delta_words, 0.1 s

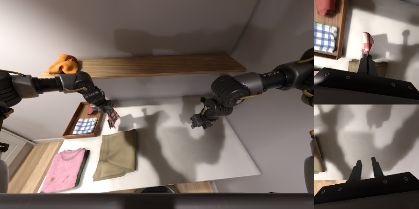R 214 503 298, -6 98 20, 97 1 26, 29. L -326 562 436, -2 97 22, 100 0 8, 3. Base. Head 0 48. Camera 1524, 0 74 67, 100 0 0

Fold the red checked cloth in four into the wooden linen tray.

R right 0 L left 24 down 4 away 2 tipaway 0 open 1 B500500500 E499500
